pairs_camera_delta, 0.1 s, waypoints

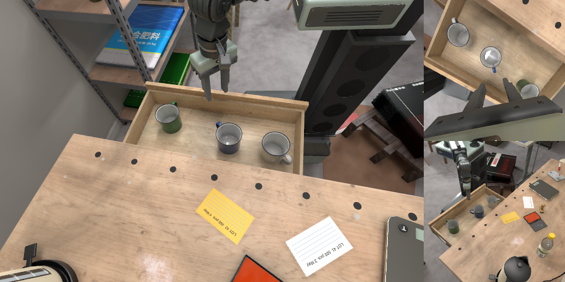R 13 -148 626, 7 48 87, -85 49 -21, 46. Camera 710, -7 -48 -87

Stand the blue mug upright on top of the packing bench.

position x=+3 y=+23 z=+41 rotation rx=+0.0 ry=-0.4 rz=-0.7
